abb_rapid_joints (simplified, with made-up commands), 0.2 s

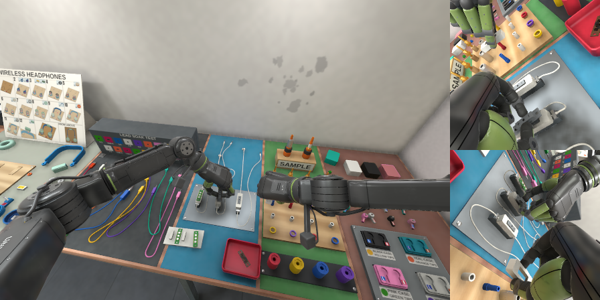R joints 94 55 -116 127 -147 38 -160, 461 -142 89, 48 -16 -86, 33 94 1, 6, tips 16 31 125, 16 59 125, 7 45 62, -10 43 56, -22 42 50. L joints 66 24 -76 76 99 -64 -58, 497 10 35, 0 -4 -100, 16 99 -3, 2, tips 18 -34 106, 19 -57 108, 7 -44 69, -10 -40 62, -21 -39 56. Torso joints 431. Base. Camera 120 -2 585, 74 -1 -67, -1 -100 0
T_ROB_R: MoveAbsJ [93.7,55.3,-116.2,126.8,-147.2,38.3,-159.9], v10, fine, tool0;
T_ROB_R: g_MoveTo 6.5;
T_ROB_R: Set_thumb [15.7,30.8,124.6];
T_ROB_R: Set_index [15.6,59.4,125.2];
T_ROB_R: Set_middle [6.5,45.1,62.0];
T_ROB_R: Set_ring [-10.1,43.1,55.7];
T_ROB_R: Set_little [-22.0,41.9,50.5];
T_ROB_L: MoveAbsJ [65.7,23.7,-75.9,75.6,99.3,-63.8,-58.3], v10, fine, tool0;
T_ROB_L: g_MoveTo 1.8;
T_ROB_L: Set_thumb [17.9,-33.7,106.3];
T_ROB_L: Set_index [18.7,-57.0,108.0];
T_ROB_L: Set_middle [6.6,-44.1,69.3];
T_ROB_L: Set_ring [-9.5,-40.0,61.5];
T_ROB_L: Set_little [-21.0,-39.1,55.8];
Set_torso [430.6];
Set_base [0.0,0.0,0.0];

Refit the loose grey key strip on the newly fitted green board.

T_ROB_R: g_MoveTo 0.0;
T_ROB_R: Set_thumb [16.1,38.9,122.3];
T_ROB_R: Set_index [16.6,51.4,122.7];
T_ROB_R: Set_middle [6.5,45.2,62.6];
T_ROB_R: Set_ring [-10.2,42.8,55.7];
T_ROB_R: Set_little [-21.4,41.4,51.1];
T_ROB_L: MoveAbsJ [65.5,25.9,-74.8,75.8,100.6,-65.6,-60.8], v150, fine, tool0;
T_ROB_L: g_MoveTo 0.0;
T_ROB_L: Set_thumb [17.5,-36.2,104.5];
T_ROB_L: Set_index [19.4,-52.1,106.1];
T_ROB_L: Set_middle [6.6,-44.0,68.2];
T_ROB_L: Set_ring [-9.5,-40.0,59.6];
T_ROB_L: Set_little [-20.9,-39.1,54.4];
Set_base [0.0,0.2,0.0];
